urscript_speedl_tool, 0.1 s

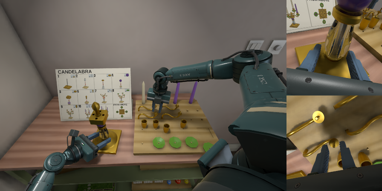R 73 478 501, -5 100 0, 97 5 -24, 24. L -187 522 361, 58 33 75, 79 0 -61, 54. Base. Head -35 37. Camera 566, 0 61 80, 100 0 0

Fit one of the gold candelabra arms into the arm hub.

speedl(in_tool([0.003, 0.000, 0.046, 0.00, 0.00, 0.00]), a=5) # right
rq_move(200) # right
speedl(in_tool([0.000, 0.000, 0.000, 0.00, 0.00, 0.00]), a=5) # left
rq_move(129) # left
set_base([0.000, 0.000, 0.00])
set_head([0.00, 0.00])
